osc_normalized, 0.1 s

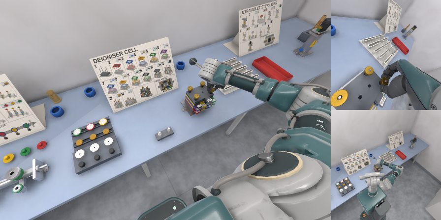R 486 -491 133, 1 -1 -100, 26 -97 1, 15, tips 15 31 124, 24 60 125, 6 63 126, -10 43 56, -22 42 51. Base. Head -27 55. Camera 118 -39 714, 51 -26 -82, -45 -89 0

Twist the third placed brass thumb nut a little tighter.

[0.000, 0.000, 0.000, 0.000, 0.000, 0.026, 0.99, -0.021, -0.059, 0.029, 0.008, 0.034, 0.017, 0.001, 0.036, 0.019, 0.000, 0.000, 0.000, 0.000, 0.000, 0.000, 0.000, 0.000, 0.000, 0.000, 0.000]
